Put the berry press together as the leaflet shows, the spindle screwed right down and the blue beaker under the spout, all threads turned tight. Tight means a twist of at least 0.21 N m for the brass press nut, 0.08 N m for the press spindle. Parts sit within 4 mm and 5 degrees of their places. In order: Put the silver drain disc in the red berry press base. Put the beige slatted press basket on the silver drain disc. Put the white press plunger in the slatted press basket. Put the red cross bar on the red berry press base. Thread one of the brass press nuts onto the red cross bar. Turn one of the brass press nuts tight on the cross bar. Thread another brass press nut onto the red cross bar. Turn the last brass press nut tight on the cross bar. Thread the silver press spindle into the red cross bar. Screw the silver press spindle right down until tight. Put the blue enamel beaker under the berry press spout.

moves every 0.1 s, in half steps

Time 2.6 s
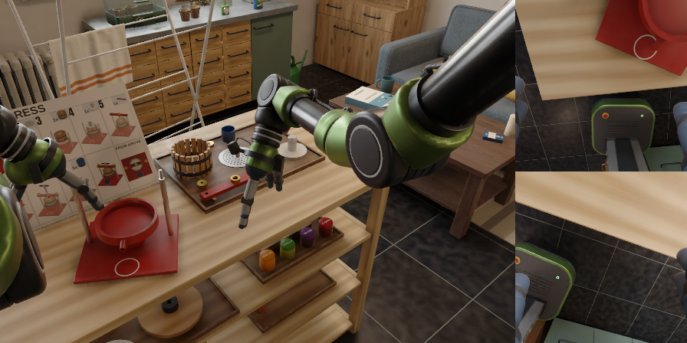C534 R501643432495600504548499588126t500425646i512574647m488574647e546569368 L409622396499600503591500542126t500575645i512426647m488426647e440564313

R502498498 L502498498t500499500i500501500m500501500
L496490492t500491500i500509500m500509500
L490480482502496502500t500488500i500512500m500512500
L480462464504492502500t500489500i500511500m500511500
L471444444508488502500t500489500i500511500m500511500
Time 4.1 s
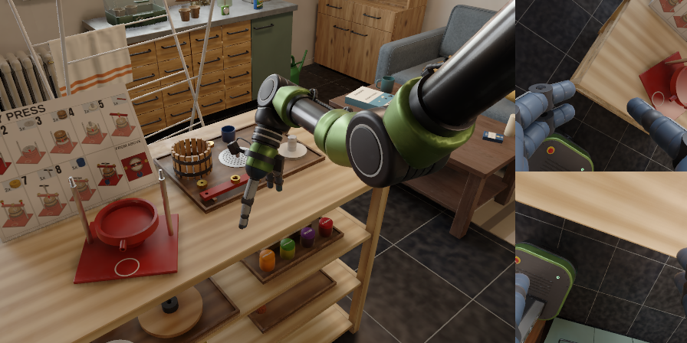C534 R502643432495600503548499588126t500425646i512574647m488574647e546569368 L390602341473588540540472588043t500530646i512470647m488470647e469584266

L501562362486462506500t500491498i500507499m500507499
L511558382480474502500t500495500i500504500m500504500
L513546408482482500500t500492498i500506499m500506499
L513534434484488500500t500485495i500513497m500513497
L510522458t500496499i500503499m500503499
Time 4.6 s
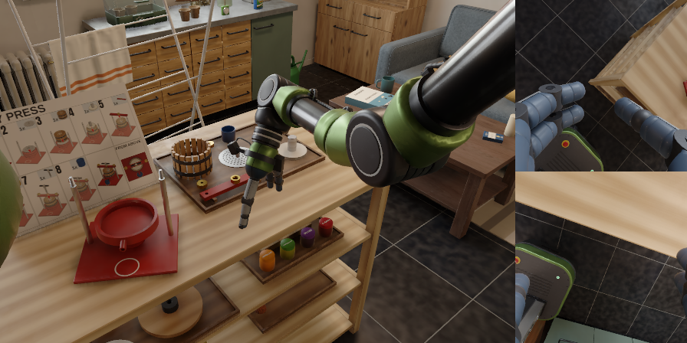C534 R501643432495600503548499588126t500425646i512574647m488574647e546569368 L392611321467591526526483595020t500517643i512480645m488480645e484583260

Lt500492498i500507498m500507498
Lt500508503i500496502m500496502
L502500494498500500500
hold
hold
Li500499500m500499500
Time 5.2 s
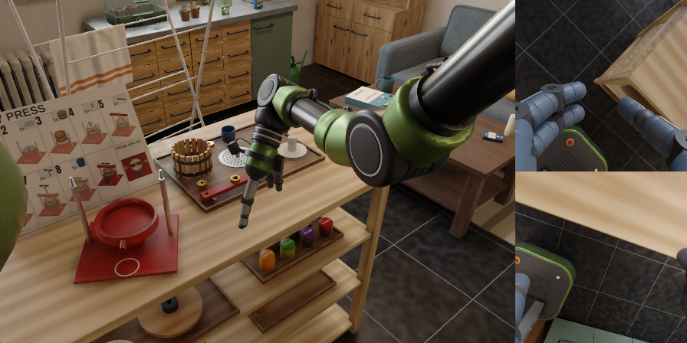C534 R501643432495600503548499588126t500425646i512574647m488574647e546569368 L393612319467591523525485596029t500524645i512478647m488478647e486583259

hold
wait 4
B502497499
B506492498
L502498500 B510487496
B514482495
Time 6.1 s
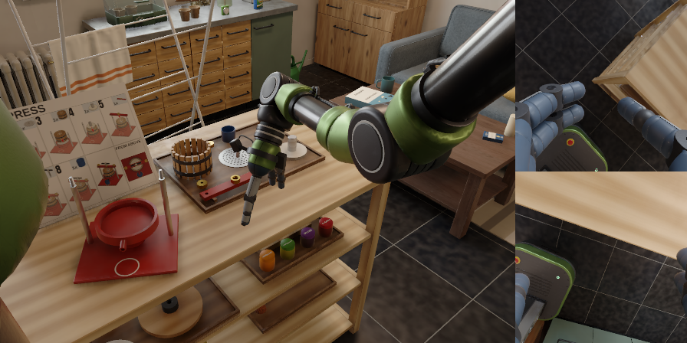C534 R503643435496600504548499588126t500425646i512574647m488574647e548568372 L394612322467591524526484595029t500524645i512477647m488477647e487583263

B517477493
B521473492
B524468491
B527464490
B530460488
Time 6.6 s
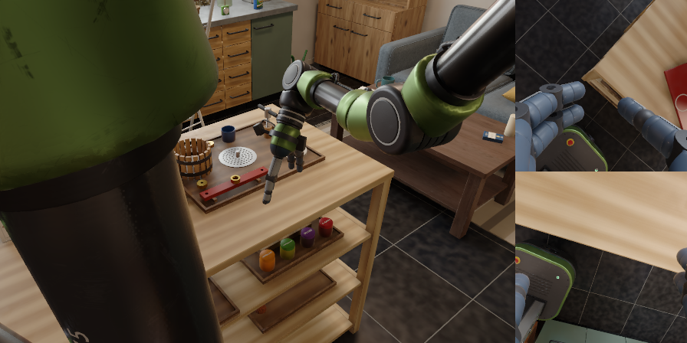C534 R515643452496600504551499586126t500425646i512574647m488574647e558568389 L402612342468591525528484595029t500524645i512477647m488477647e494583282

B533457487
L504498500 B535453486
B537450485
B539447484
B541445484
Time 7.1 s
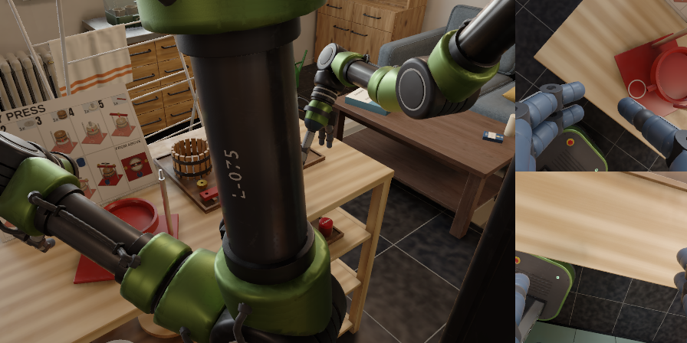C534 R539643485496600504556499583126t500425646i512574647m488574647e577569417 L420612382469591526534485593029t500524645i512477647m488477647e508583314

B542444484
B543443483
B543442483
B544441483
B544441483
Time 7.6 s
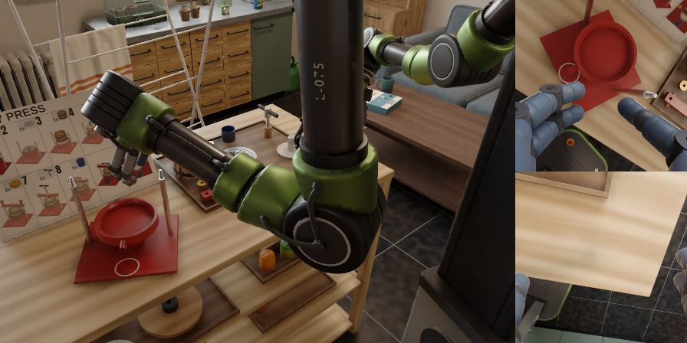C534 R568643519496600504561499579126t500425646i512574647m488574647e602569449 L443612424471591528539485591029t500524645i512477647m488477647e526583351

B543442483
B542443483
B541445483
B540447484
B539449485
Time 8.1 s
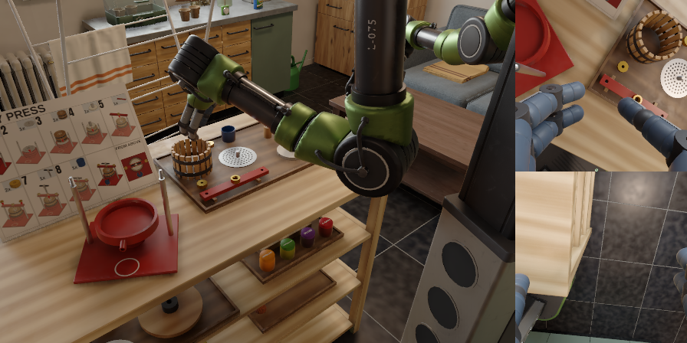C534 R600644552496600504566499575126t500425646i512574647m488574647e629569479 L469612465472591530545485588029t500524645i512477647m488477647e547583386

B537451486
B534454487
B531458488
B528462489
B525466490
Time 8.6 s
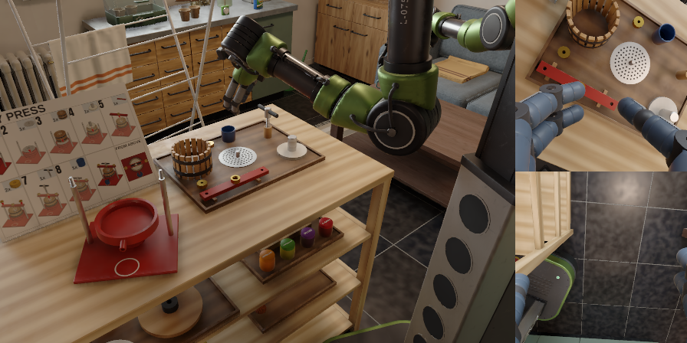C534 R625644576496600504569500572126t500425646i512574647m488574647e651569501 L490612495474591531549485586029t500524645i512477647m488477647e564583412

B522471491
B519475492
B516480494
B512485496
B508490497
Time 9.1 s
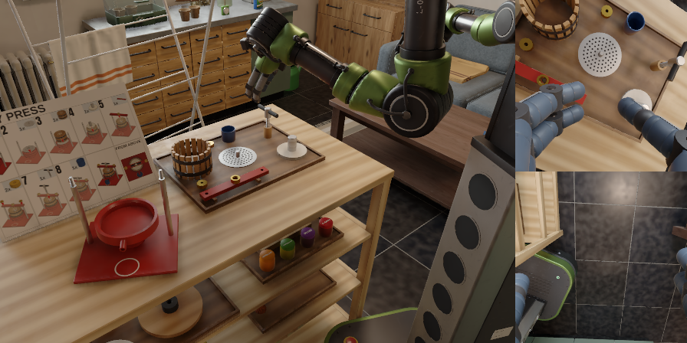C534 R639644587496600505571500570126t500425646i512574647m488574647e663569513 L502612510475591532552485584029t500524645i512477647m488477647e574583426

B504495498
hold
hold
hold
hold
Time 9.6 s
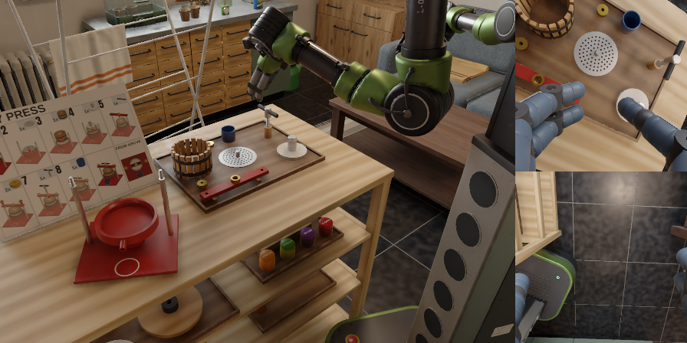C534 R640643588497600505571499570126t500425646i512574647m488574647e664569514 L503612512475591532552484584029t500524645i512477647m488477647e575583428

hold
hold
hold
hold
hold
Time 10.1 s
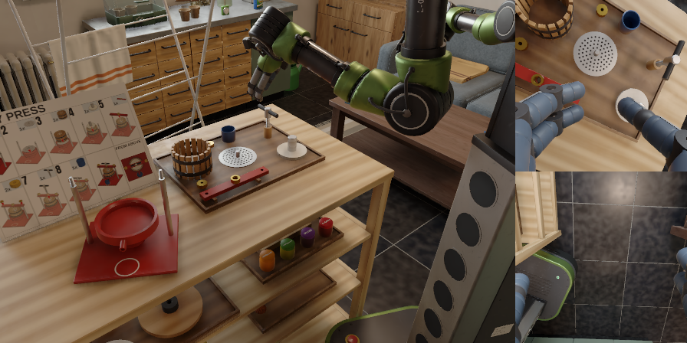C534 R641643589496600505571499570126t500425646i512574647m488574647e664569514 L503612512475591532552485584029t500524645i512477647m488477647e575583428

L492512504498500500500
L484526514496498498500
L472550526492498498500
L462574536490498496500
L452602548486498496500
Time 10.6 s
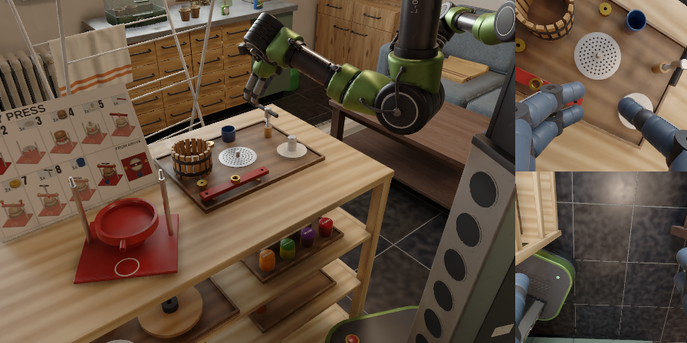C534 R641643588496600505571499570126t500425646i512574647m488574647e664569514 L500617515475592529551487585029t500524645i512477647m488477647e570583431

L443624557482498494500
L441634559478496494500
L445636557476496494500
L454622546474496494500
L464604536476498494500
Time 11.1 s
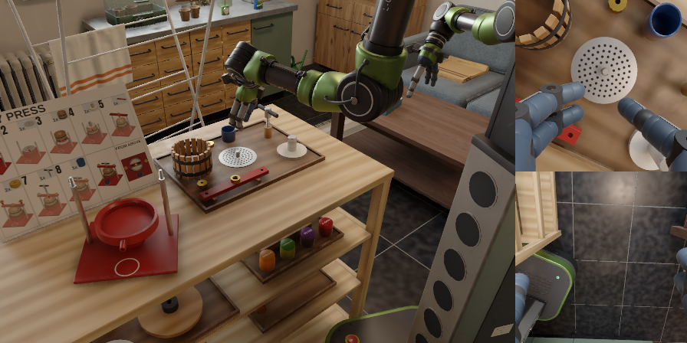C534 R640643589497600505571499570126t500425646i512574647m488574647e664569514 L489642525479597516549496587029t500524645i512477647m488477647e554583444

L478576522480498494500
L488552512484498496500
L496530504
hold
hold
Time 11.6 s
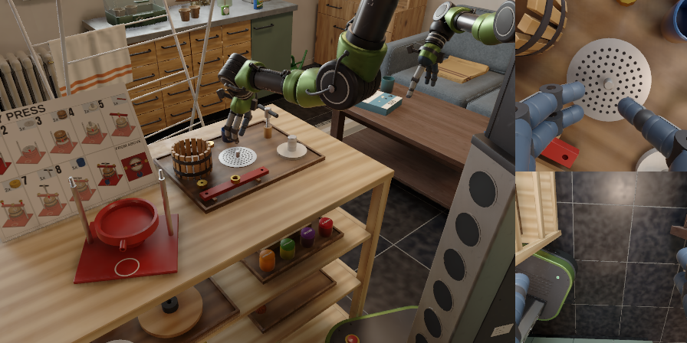C534 R640643589497600505571499570126t500425646i512574647m488574647e664569514 L485656529482598503548506588029t500524645i512477647m488477647e547582452

hold
hold
L500510506
L498520512500502498500
L498530512
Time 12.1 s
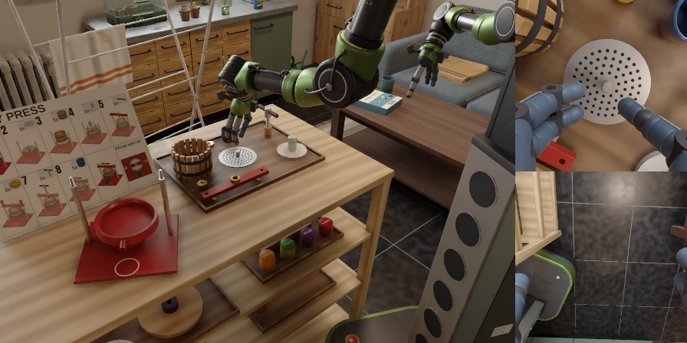C534 R640643588496600505571499570126t500425646i512574647m488574647e664569514 L485658531483598503548506588029t500524645i512477647m488477647e546581453

L500538508
L500548504
L502558500
L500556500
L502548500
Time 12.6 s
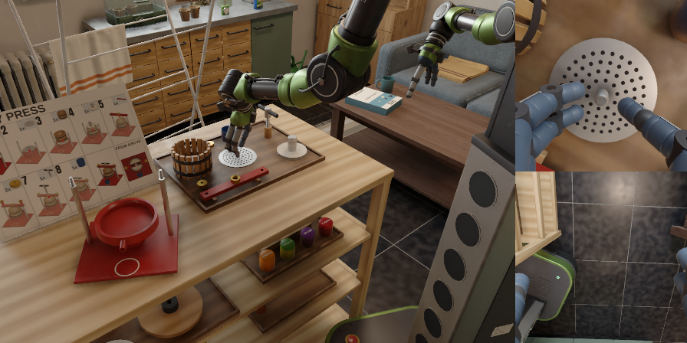C534 R640643589497600505571499570126t500425646i512574647m488574647e664569514 L485668532483599503548505587029t500524645i512477647m488477647e542580457

L502534498
L502522498
hold
hold
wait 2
Lt500497500i500504500m500504500
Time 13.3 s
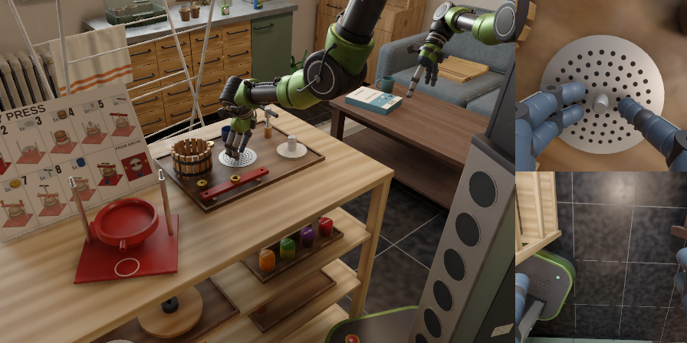C534 R640643589497600505571499570126t500425646i512574647m488574647e664569514 L485672532483599503548505587029t500524645i512477647m488477647e541579459

Lt500496500i500505500m500505500
Lt500496500i500505500m500505500
Lt500496500i500505500m500505500
Lt500496500i500505500m500505500
Lt500496500i500505500m500505500
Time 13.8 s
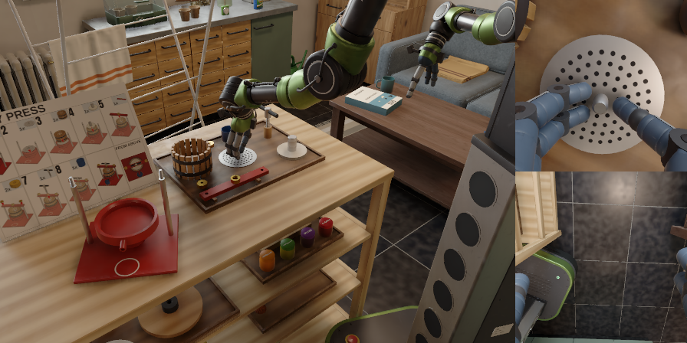C534 R640643589497600505571499570126t500425646i512574647m488574647e664569514 L485672532483599503548505587019t500519645i512483647m488483647e541579459

Lt500496500i500505500m500505500
Lt500496500i500505500m500505500
Lt500496500i500505500m500505500
Lt500496500i500506500m500506500
Lt500501500i500506500m500506500
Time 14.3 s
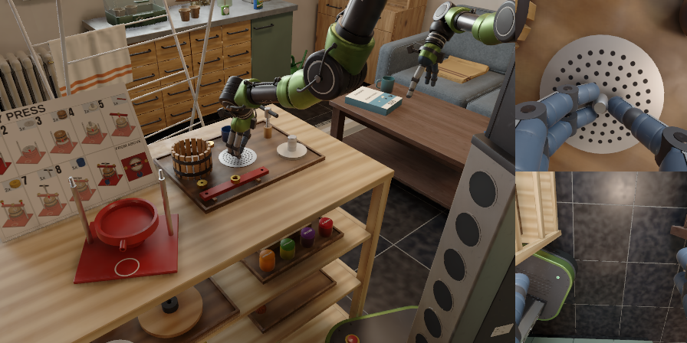C534 R640643589497600505571499570126t500425646i512574647m488574647e664569514 L485672532483599503548505587007t500514645i512490647m488490647e541579459

L500500498i500501500m500506500
Lt500495498i500503498m500503498
Lt500489496i500505497m500504497
L502498500t500486494i500507496m500506496
L502484498t500488495
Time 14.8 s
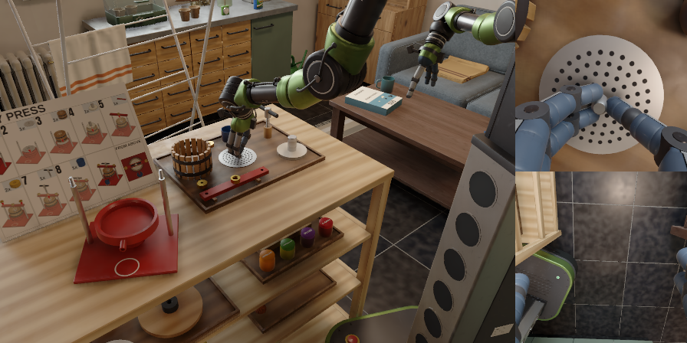C534 R640643589497600505571499570126t500425646i512574647m488574647e664569514 L485672532483599503548505587003t500512645i512493646m488492646e541579459

L500464498502500502500t500490496m500508497
L500434496508500504500i500507497
L496406494514500506500
L488376486522498506500
L476352480526494508500
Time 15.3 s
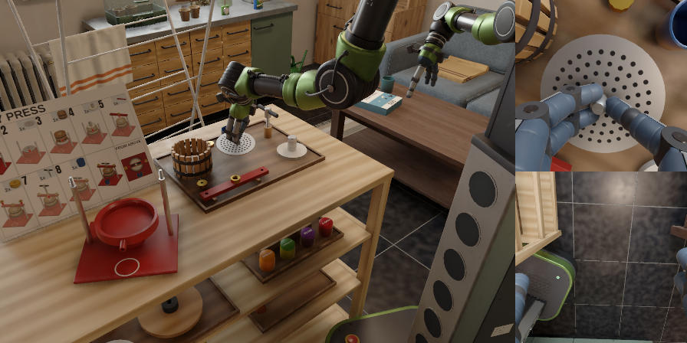C534 R640643589497600505571499570126t500425646i512574647m488574647e664569514 L484659531481598509548501588002t500511644i512493646m488492646e546582452

L458344466528490510500
L440350453526484510500
L417370433522478510500
L401392417518472510500
L389422399514466508500
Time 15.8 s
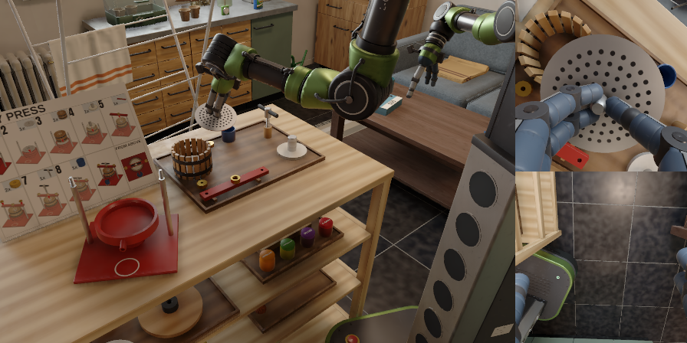C534 R640643588496600505571499570126t500425646i512574647m488574647e664569514 L471632522473593523538489592002t500511644i512493646m488492646e552583444

L385446387512464508500
L385472375508462506500
L389490369504460504500
L395508363498460502500
L401518359494460498500
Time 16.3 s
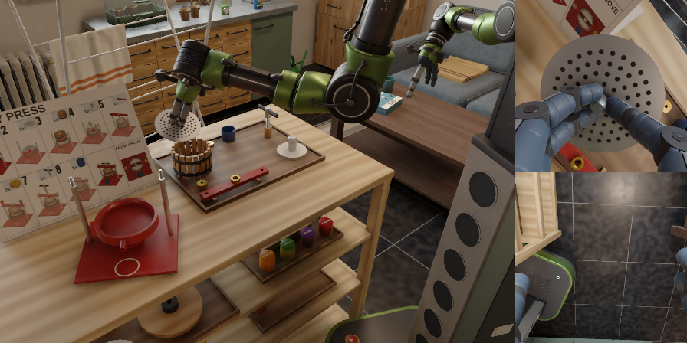C534 R640643588496600505571499570126t500425646i512574647m488574647e664569514 L449626498464591520514484598002t500511644i512493646m488492646e548583442

L407528355492460494500
L413534351490460490500
L421540349488460486500
L429542347486462482500
L439544349484464480500
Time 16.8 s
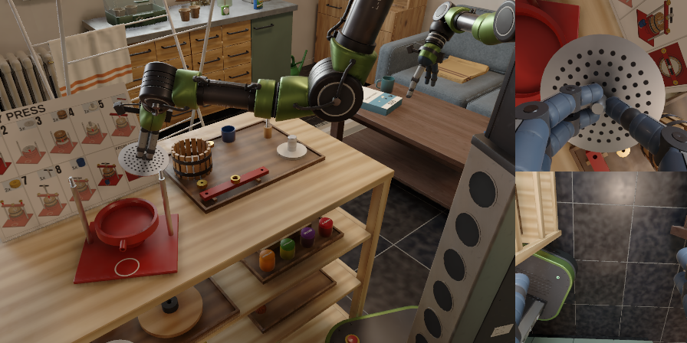C534 R640643588496600505571499570126t500425646i512574647m488574647e664569514 L432633468468595505487490599002t500511644i512493646m488492646e538581440

L449544354484466476500
L461538370486470476500
L471532390488474478500
L483522418490480484500
L491514442494486488500
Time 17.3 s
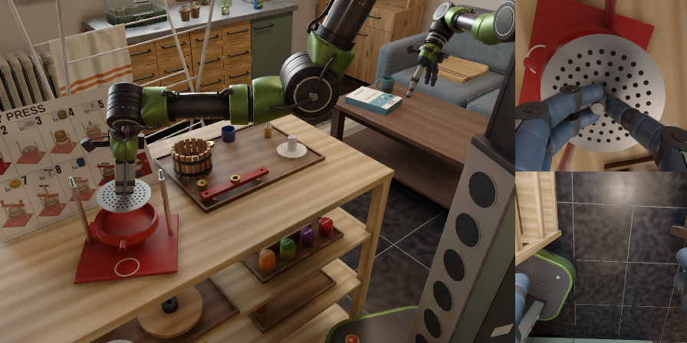C534 R640643588497600505571499570126t500425646i512574647m488574647e664569514 L424642442484598491466503594002t500511644i512493646m488492646e525576436

L498506468496492492500
hold
hold
hold
hold
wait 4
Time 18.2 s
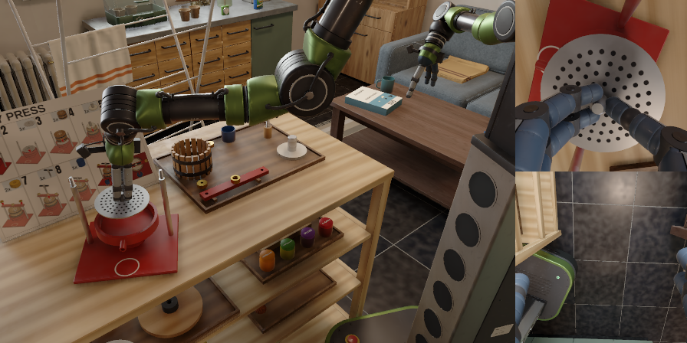C534 R640643588497600505571499570126t500425646i512574647m488574647e664569514 L423643439487599489464505593002t500511644i512493646m488492646e523575435

L502514498498500496500
L500532498494500490500
L500548498494500490500
L500554498
L502552498498500496500
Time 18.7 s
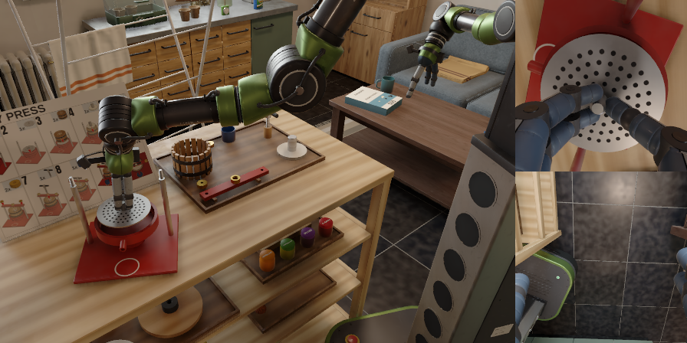C534 R640643588497600505571499570126t500425646i512574647m488574647e664569514 L423650439492599486464510593002t500511644i512493646m488492646e518573435

L502546498
L502536498
L502528498
L504520498
L502514498
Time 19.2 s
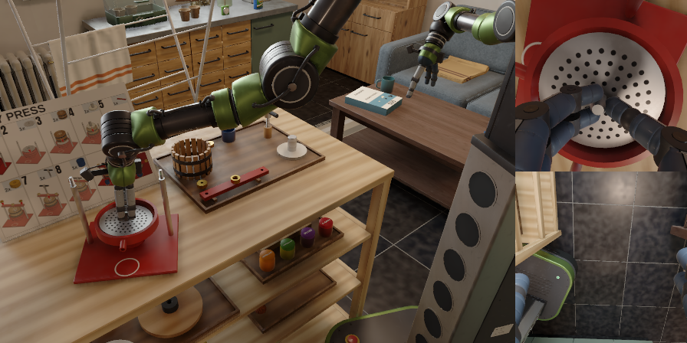C534 R640643588497600505571499570126t500425646i512574647m488574647e664569514 L423657439493599486464510593002t500511644i512493646m488492646e515572435

L502510498
L502510498
hold
hold
hold
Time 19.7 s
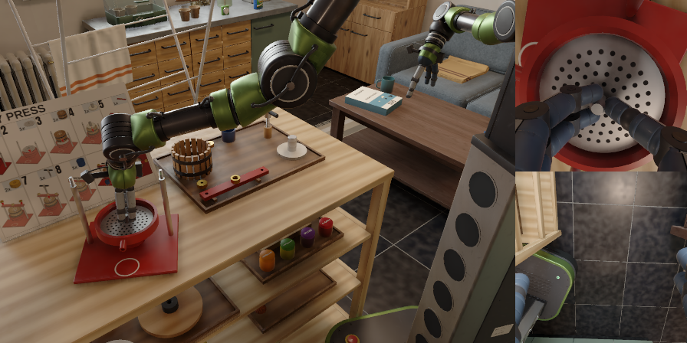C534 R640643588497600505571499570126t500425646i512574647m488574647e664569514 L423659439493599486464510593001t500511644i512493646m488492646e514571435

hold
Lt500492497m500507497
Lt500502500i500496500m500496500
L502500498500498500500t500521502i500482502m500482502
L502498498t500530502i500468501m500468501
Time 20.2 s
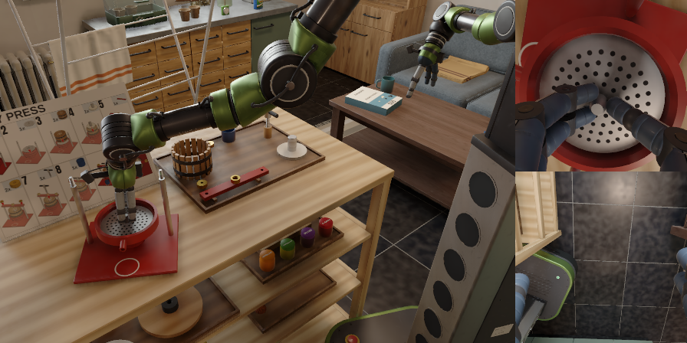C534 R640643588497600505571499570126t500425646i512574647m488574647e664569514 L423659439493599486464510593007t500513644i512489646m488489647e514571435

L502490498t500531502i500470501m500470501
L504482500t500534499i500474499m500475499
L504466500t500528498
L502448506500500504500t500515498i500492499
L504430528506506520500t500499500
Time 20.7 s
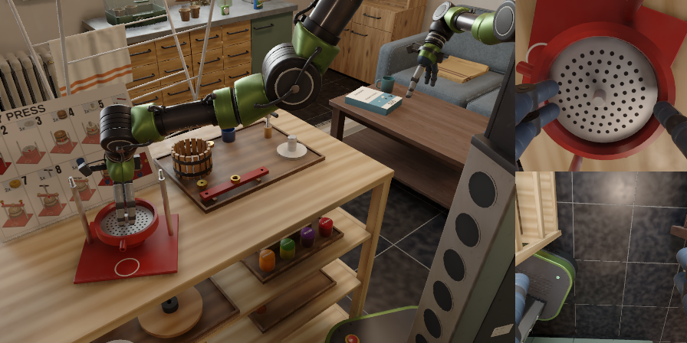C534 R640643589497600505571499570126t500425646i512574647m488574647e664569514 L423654439492599486463510593084t500556644i512455647m488455647e516572435

L511422556514512538500t500492501
L521430594522520548500t500492501
L529448626524524548500
L535468646524528540500
L541484656522528530500
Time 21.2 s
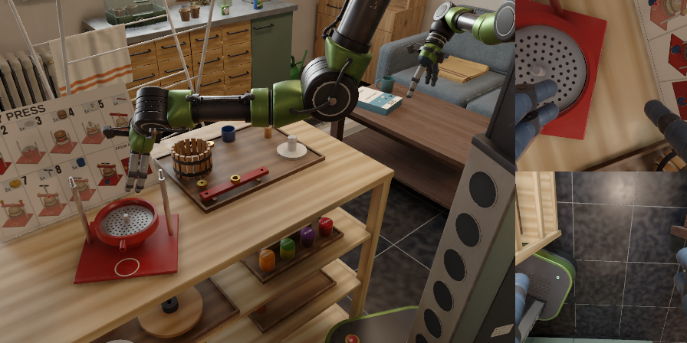C534 R641643588497600505571499570126t500425646i512574647m488574647e664569514 L426642461463593503477488597077t500548645i512454647m488454647e534580438

L549496656516528518500
L557502653510526508500
L565506651502526500500
L571508649496524496500
L579512641488522498500
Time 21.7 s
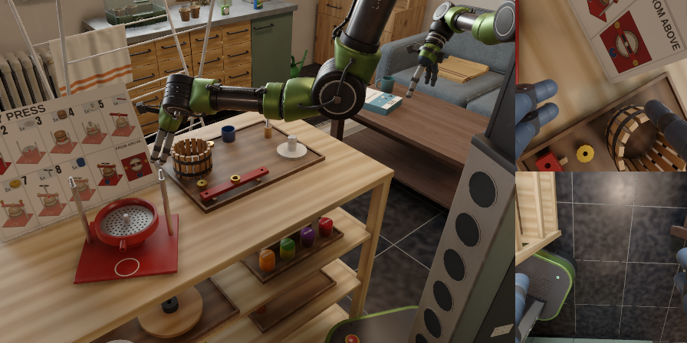C534 R640643589497600505571499570126t500425646i512574647m488574647e664569514 L436643489461591512494484599077t500548645i512454647m488454647e541582443

L581512631482520500500
L577510611480518504500
L569508591482516506500
L555506566486512506500
L538502544488508504500
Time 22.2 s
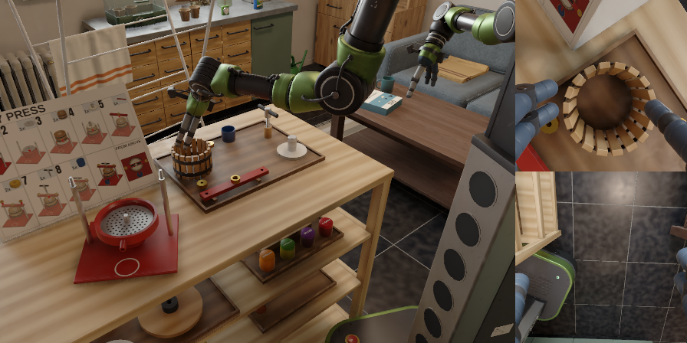C534 R640643589497600505571499570126t500425646i512574647m488574647e664569514 L450645512460591505506498600077t500548645i512454647m488454647e545582447

L522500524
L512500510
hold
hold
L502498498
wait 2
Lt500508500i500491500m500491500
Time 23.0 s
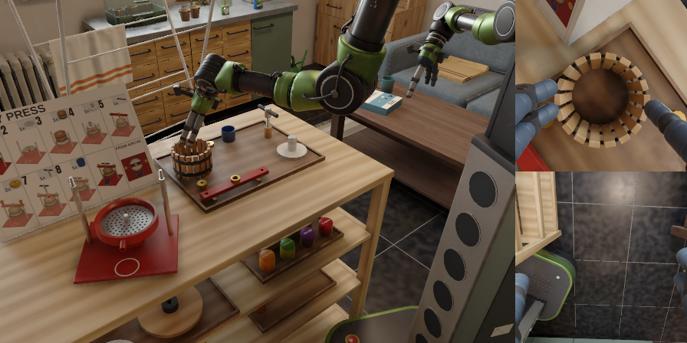C534 R640643589497600505571499570126t500425646i512574647m488574647e664569514 L452645514460591503507500600077t500548645i512454647m488454647e545582448

Lt500527497i500472497m500472497
Lt500541491i500459491m500459491
Lt500545483i500453482m500453482
Lm500467483
Lt500518488i500481488m500481488
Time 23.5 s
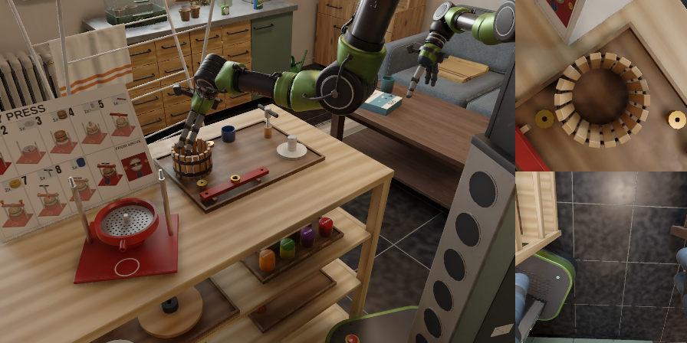C534 R640643589497600505571499570126t500425646i512574647m488574647e664569514 L452645514460591503507500600126t500598631i512402632m488402632e545582448

Lt500508494
hold
L502502500t500495503i500505503m500506503
L502518500t500487509i500513508m500513508
L502538502i500513509m500513509
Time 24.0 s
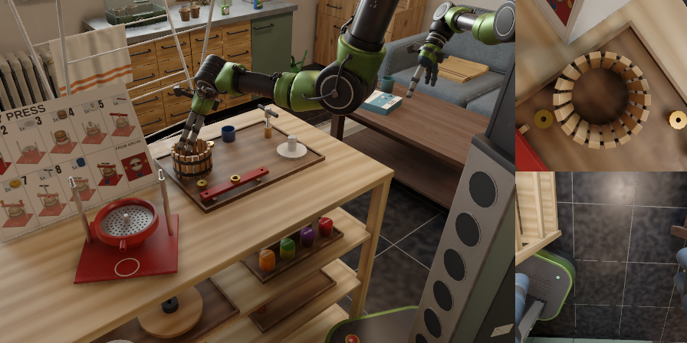C534 R640643589497600505571499570126t500425646i512574647m488574647e664569514 L452646514460591503507500600126t500598630i512403632m488404633e545582448

L500552502t500488508i500512508m500512508
L500558502t500488508i500511507m500512508
L502552500t500489507i500507504m500507504
L502542498t500495504i500506504m500506504
L502530498t500497502i500504503m500504503
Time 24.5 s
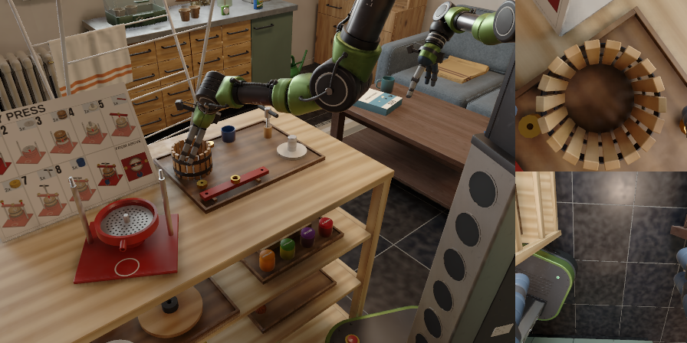C534 R640643589497600505571499570126t500425646i512574647m488574647e664569514 L452657515460591503507500600126t500581642i512418642m488418642e543581450

L502518498t500498502i500504503
Lt500497502i500503501m500503501
Lt500498501i500502501
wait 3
Lt500497502i500504502m500501501
Lt500496502i500505502m500502502
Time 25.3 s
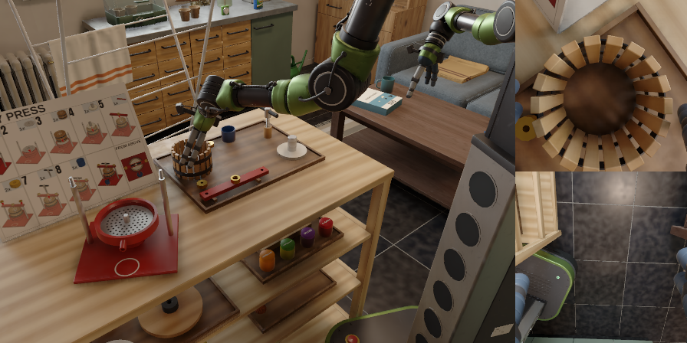C534 R640643589497600505571499570126t500425646i512574647m488574647e664569514 L452659515460591503507500600126t500578644i512423645m488423644e542581450

Lt500496502i500505502
Lt500495501i500504501m500504502
Lt500494500i500506500m500506501
Lt500495500i500506500m500506501
Lt500495500i500505500m500505500
Lt500495500i500505500m500505500
Lt500500501i500505500m500504500
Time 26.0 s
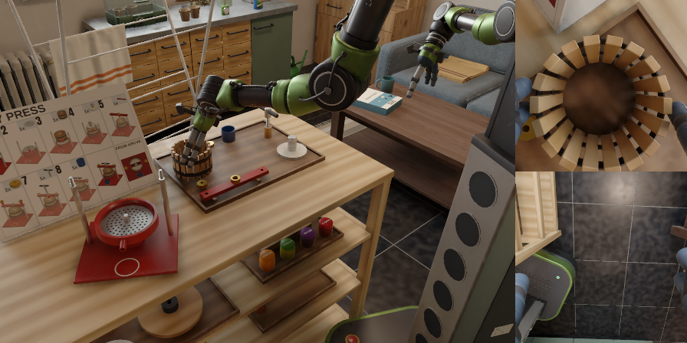C534 R640643589497600505571499570126t500425646i512574647m488574647e664569514 L452659515460591503507500600117t500568645i512434646m488433647e542581450

Lt500502500i500505500m500505500
Lt500502500i500500501m500504500
Lm500504500
Li500502500m500499500
Lt500492502i500508501m500505501
Lt500485503i500513501m500510502
Lt500480504i500515502m500515502
L502496498t500482504i500516502
L502482498t500482503i500517502m500515502
L500464496502500502500t500483503
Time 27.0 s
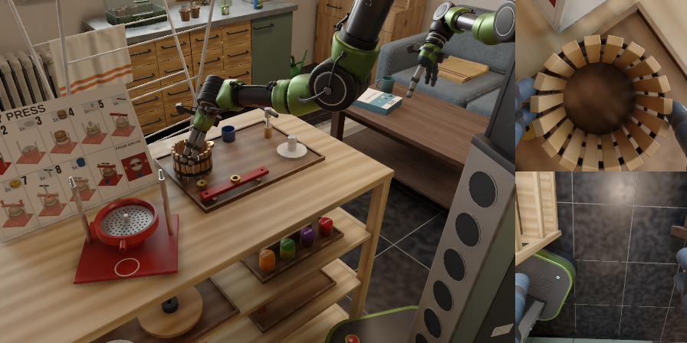C534 R640643589497600505571499570126t500425646i512574647m488574647e664569514 L452659515460592503507500600113t500567646i512437647m488437647e542581450

L494440482510500504500
L488420460518498504500
L477406426526492506500
L465398396532488508500
L457400374530482510500
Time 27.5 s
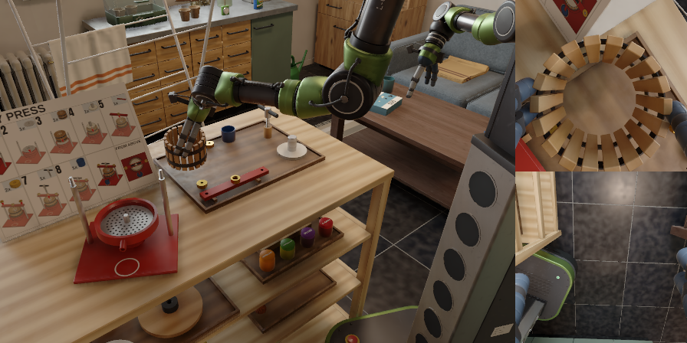C534 R640643589497600505571499570126t500425646i512574647m488574647e664569514 L450646508458590511505490599113t500566646i512437647m488437647e549583444

L451406362526478510500
L449412356518474510500
L447418354512472508500
L445424352502470504500
L445432348496468500500
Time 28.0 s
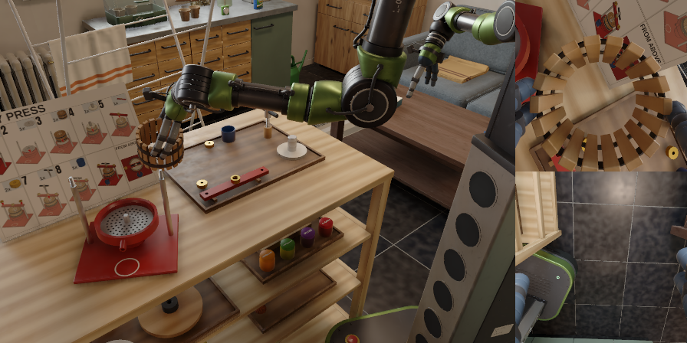C534 R640643588496600505571499570126t500425646i512574647m488574647e664569514 L439627478449585516489475596113t500566646i512437647m488437647e554584439

L443444345490466496500
L441458343484464492500
L443486349480464488500
L447516362478466484500
L459546394478472482500
